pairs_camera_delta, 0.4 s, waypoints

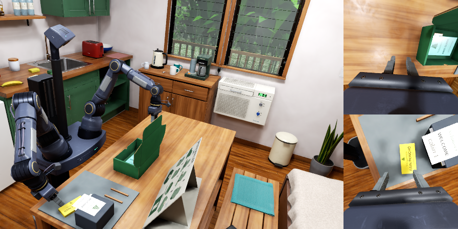R -493 358 1023, 17 70 70, 77 34 -53, 68. L -117 62 1568, -10 96 26, -37 21 -90, 30. Base. Camera 899, 10 -89 -44

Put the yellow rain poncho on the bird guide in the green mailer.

R: position x=+27 y=+45 z=+13 rotation rx=+0.0 ry=+0.4 rz=+0.2 | L: position x=+0 y=+0 z=+0 | base forward=+0 left=+0 turn_left=+0.0
